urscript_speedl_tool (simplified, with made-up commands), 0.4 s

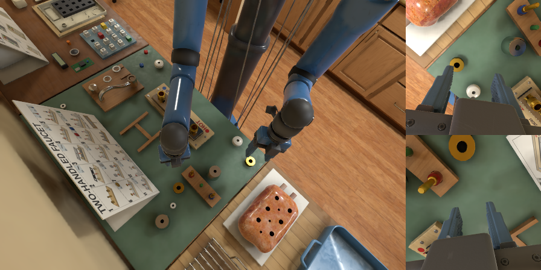R -4 742 225, 1 100 1, -98 1 -22, 38. L 275 651 230, -10 98 -16, -98 -7 16, 58. Base. Camera 1702, 12 91 40, 99 -13 0

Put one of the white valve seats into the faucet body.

right: speedl(in_tool([0.254, 0.050, 0.027, -0.01, 0.01, 0.57]), a=5)
right: rq_move(152)
left: speedl(in_tool([0.000, 0.000, 0.000, 0.00, 0.00, 0.00]), a=5)
left: rq_move(98)
set_base([0.000, 0.000, 0.000])
